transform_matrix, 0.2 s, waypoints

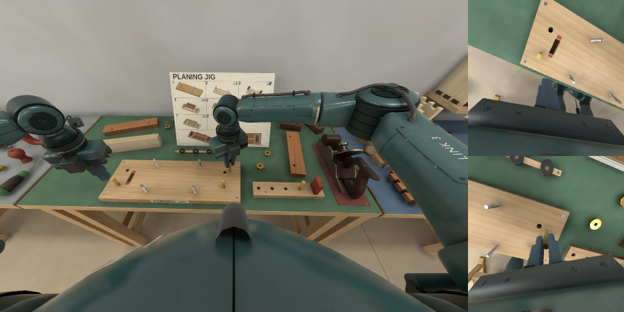R 450 16 86, 0 0 -100, 48 -88 0, 10. L 366 380 131, 1 1 -100, 18 -98 -1, 0. Base. Head 0 49. Camera 108 0 512, 66 0 -75, 0 -100 0
right matrix: 0.879 0.476 0.001 0.450 0.476 -0.879 0.002 0.016 0.001 -0.001 -1.000 0.086; gripper: 0.010
left matrix: 0.984 0.180 0.009 0.366 0.180 -0.984 0.015 0.380 0.012 -0.013 -1.000 0.131; gripper: 0.000
base: 0.000 0.000 0.000
head: -0.001 0.851

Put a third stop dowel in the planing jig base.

right matrix: 0.879 0.477 0.006 0.456 0.476 -0.879 0.006 0.035 0.008 -0.002 -1.000 0.085; gripper: 0.001
left matrix: 0.984 0.180 0.009 0.365 0.180 -0.984 0.014 0.380 0.011 -0.012 -1.000 0.131
